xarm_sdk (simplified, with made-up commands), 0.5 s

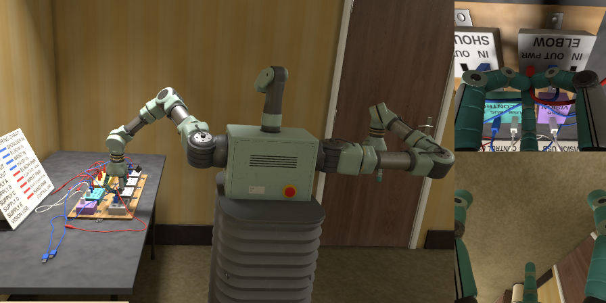R 231 -475 273, 0 0 -100, 100 0 0, 142, tips 0 -82 147, 71 41 147, -71 41 147. L 384 560 76, 0 1 -100, -85 -53 0, 2, tips 0 9 132, 7 -4 129, -7 -7 133. Base. Camera -1120 253 719, 96 -10 -27, -8 -99 7
right.set_servo_cartesian([230.7, -475.4, 273.0, -179.9, -0.1, 90.1])
right.set_gripper_position(850)
right.move_thumb(0.0, -81.8, 146.7)
right.move_index(70.7, 40.8, 146.7)
right.move_middle(-70.7, 40.8, 146.7)
left.set_servo_cartesian([384.0, 560.2, 76.2, -179.9, 0.4, -58.1])
left.set_gripper_position(12)
left.move_thumb(0.0, 8.6, 132.1)
left.move_index(7.4, -3.8, 128.9)
left.move_middle(-7.1, -7.4, 133.4)
base.move(0.0, 0.0, 0.0)

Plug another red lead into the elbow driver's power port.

right.set_servo_cartesian([231.1, -474.9, 273.3, -179.8, 0.0, 90.1])
left.set_servo_cartesian([384.6, 558.9, 66.2, -180.2, 0.0, -58.1])
left.set_gripper_position(0)
left.move_thumb(0.0, -1.8, 125.7)
left.move_index(-0.2, 0.3, 123.6)
left.move_middle(7.4, 4.2, 120.4)
base.move(0.1, -0.1, 0.0)
